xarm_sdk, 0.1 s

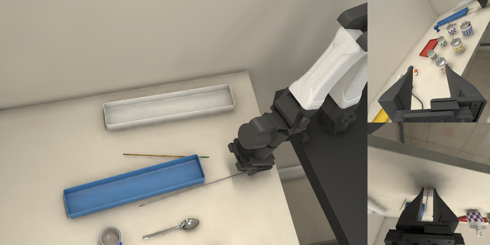R 295 -266 14, 49 -1 -87, -1 100 -1, 22. L 274 324 182, 72 -65 -24, -65 -53 -54, 75. Camera 638 286 1329, -15 -48 -86, -95 31 -1
right.set_servo_cartesian([294.5, -265.6, 13.8, -179.2, 29.3, -179.0])
right.set_gripper_position(254)
left.set_servo_cartesian([274.1, 323.5, 181.8, -114.3, -53.7, -111.8])
left.set_gripper_position(850)

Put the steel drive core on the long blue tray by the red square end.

right.set_servo_cartesian([294.5, -265.6, 13.8, -179.3, 29.3, -179.1])
right.set_gripper_position(155)
left.set_servo_cartesian([274.1, 323.6, 181.8, -114.2, -53.7, -111.8])
